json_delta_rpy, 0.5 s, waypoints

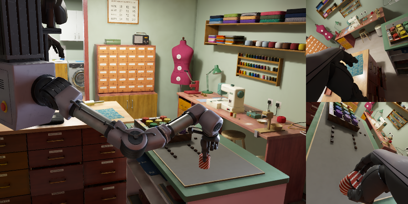R 519 -604 1011, 0 0 -100, 88 47 -1, 39, tips 15 20 124, 23 74 125, 5 74 125, -11 40 62, -27 38 56. L 416 414 1378, 0 0 -100, -100 0 0, 96, tips 15 12 123, 26 -105 124, 5 -106 125, -16 -106 122, -40 -102 103. Base. Camera -542 -1173 1545, 75 62 -24, 64 -76 3

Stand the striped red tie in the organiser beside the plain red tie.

{"right": {"position": {"x": 60.8, "y": 76.1, "z": 33.0}, "rotation": {"roll": 0.0, "pitch": -0.1, "yaw": -16.4}, "grip": 0.23, "thumb": {"thumb_x": 1.1, "thumb_y": 13.1, "thumb_z": -2.1}, "index": {"index_x": -0.9, "index_y": -8.0, "index_z": -1.1}, "middle": {"middle_x": 0.0, "middle_y": -7.0, "middle_z": -1.3}, "ring": {"ring_x": 0.0, "ring_y": 1.1, "ring_z": -4.3}, "little": {"little_x": 0.0, "little_y": 1.0, "little_z": -3.0}}, "left": {"thumb": {"thumb_x": 0.0, "thumb_y": -0.1, "thumb_z": 0.0}}, "base": {"forward": 0.0, "left": 0.1, "turn_left": 0.0}}
